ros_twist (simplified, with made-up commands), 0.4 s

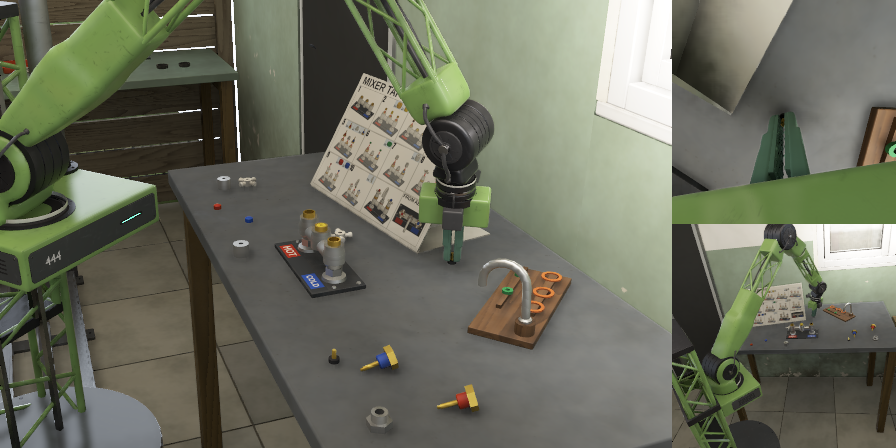R 814 221 5, -5 19 -98, 96 27 0, 5. Base. Camera 1212 -977 616, -42 81 -40, 89 46 0

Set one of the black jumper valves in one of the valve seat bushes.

twist: {linear: {x: -0.013, y: -0.004, z: 0.040}, angular: {x: 0.00, y: 0.00, z: 0.00}}
gripper: {position: 0.000}
cmd_vel: {linear: {x: 0.000, y: 0.000}, angular: {z: 0.000}}
